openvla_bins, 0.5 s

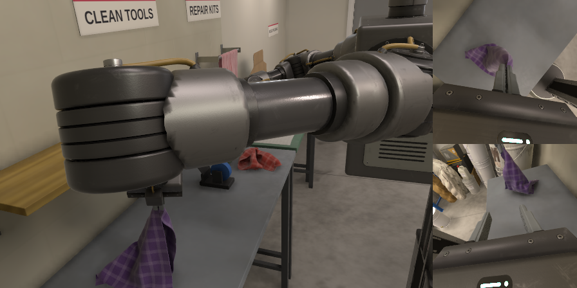R 12 10 1011, -31 74 -60, -92 -8 37, 57. L -132 137 733, -7 62 78, 100 -1 9, 2. Base. Camera 637, -8 -92 -38

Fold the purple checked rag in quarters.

125 131 119 108 126 136 140 153 66 138 143 173 149 0 128 128 128
